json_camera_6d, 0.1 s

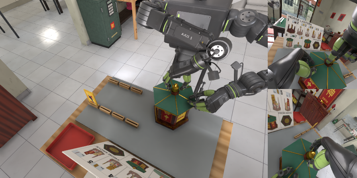R 177 -8 648, 4 64 77, -98 -13 16, 37, tips 14 21 124, 24 72 125, 6 72 125, -10 41 58, -22 41 53. L 244 44 652, -69 4 73, 51 -69 51, 1, tips 16 -36 123, 16 -58 124, 6 -44 72, -10 -40 63, -21 -39 58. Base. Camera 732, -8 -64 -76
{"right": {"position": [0.177, -0.008, 0.648], "rotation": [-0.206, 0.759, -0.618, -0.978, -0.133, 0.163], "gripper": 0.037, "thumb": [0.014, 0.021, 0.124], "index": [0.024, 0.072, 0.125], "middle": [0.006, 0.072, 0.125], "ring": [-0.010, 0.041, 0.058], "little": [-0.022, 0.041, 0.053]}, "left": {"position": [0.244, 0.044, 0.652], "rotation": [-0.522, -0.720, -0.457, 0.507, -0.693, 0.513], "gripper": 0.001, "thumb": [0.016, -0.036, 0.123], "index": [0.016, -0.058, 0.124], "middle": [0.006, -0.044, 0.072], "ring": [-0.010, -0.040, 0.063], "little": [-0.021, -0.039, 0.058]}, "base": [0.000, 0.000, 0.000]}

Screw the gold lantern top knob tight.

{"right": {"position": [0.177, -0.008, 0.648], "rotation": [-0.163, 0.764, -0.625, -0.986, -0.100, 0.136], "gripper": 0.037, "thumb": [0.015, 0.020, 0.124], "index": [0.024, 0.072, 0.126], "middle": [0.006, 0.073, 0.125], "ring": [-0.010, 0.040, 0.063], "little": [-0.021, 0.039, 0.056]}, "left": {"position": [0.244, 0.044, 0.652], "rotation": [-0.521, -0.720, -0.457, 0.506, -0.693, 0.514], "gripper": 0.008, "thumb": [0.015, -0.030, 0.125], "index": [0.015, -0.063, 0.125], "middle": [0.006, -0.044, 0.074], "ring": [-0.010, -0.040, 0.066], "little": [-0.021, -0.039, 0.059]}, "base": [0.000, 0.000, 0.000]}
